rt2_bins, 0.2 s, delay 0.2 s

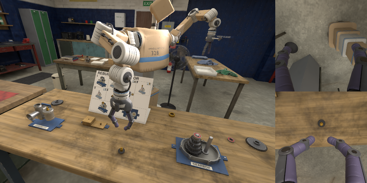R 348 -599 165, -1 0 -100, 91 40 -1, 26, tips 0 -21 146, 0 21 147. L 326 389 393, 0 0 -100, 0 -100 0, 126, tips 0 75 146, 0 -74 147. Base. Camera 679 -868 544, -61 66 -44, 72 69 5

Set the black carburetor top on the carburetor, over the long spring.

0 128 128 103 129 127 138 202 128 128 128 128 128 128 128 128 128 128 128 128 0 128 128 128 128 128 128 128 128 128
